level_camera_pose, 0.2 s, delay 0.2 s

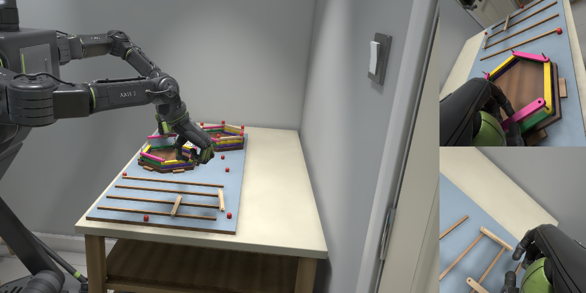R -53 416 1012, -14 99 8, 99 13 7, 9, tips 18 30 106, 18 64 108, 7 44 74, -10 40 66, -22 39 60. L -182 485 1420, 0 100 0, -41 0 91, 2, tips 18 -34 106, 18 -58 108, 7 -44 67, -10 -42 60, -21 -41 54. Base. Camera 557, 2 34 94, 100 -5 0
R487604503486599508599513507009t500500500i500500500m500500500r500500500l500500500 L454621605500600500459500591002t500500500i500500500m500500500r500500500l500500500 B500500500

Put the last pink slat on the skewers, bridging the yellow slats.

L454623605500600500459500591000t500499500i500503499m500500499
